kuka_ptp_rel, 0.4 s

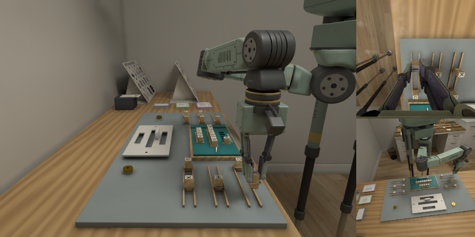R joints 31 97 -77 122 -78 97 14, 574 202 92, 1 0 -100, 98 -22 1, 17. Torso joints 616. Base. Camera 811 582 340, -18 -94 -30, -98 19 -2

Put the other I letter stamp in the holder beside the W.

PTP_REL {A1 14.52, A2 2.03, A3 3.42, A4 7.25, A5 4.96, A6 -0.72, A7 -6.46}
GRIP(11.9)
